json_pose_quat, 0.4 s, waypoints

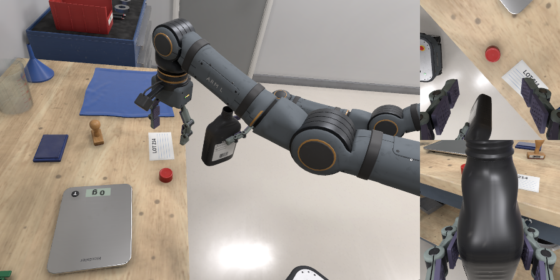R 664 61 944, 32 88 -35, 94 -34 0, 57. L 679 307 1088, 0 0 -100, 99 13 0, 78. Camera 322 671 1537, 40 -62 -67, -76 -64 14
{"right": {"position": [0.664, 0.061, 0.944], "rotation": [0.328, -0.673, -0.469, -0.468], "gripper": 0.057}, "left": {"position": [0.679, 0.307, 1.088], "rotation": [0.000, -0.658, -0.753, -0.003], "gripper": 0.078}}

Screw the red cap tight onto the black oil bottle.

{"right": {"position": [0.663, 0.061, 0.900], "rotation": [0.329, -0.672, -0.469, -0.470], "gripper": 0.035}, "left": {"position": [0.678, 0.306, 1.042], "rotation": [-0.001, -0.658, -0.753, -0.003]}}
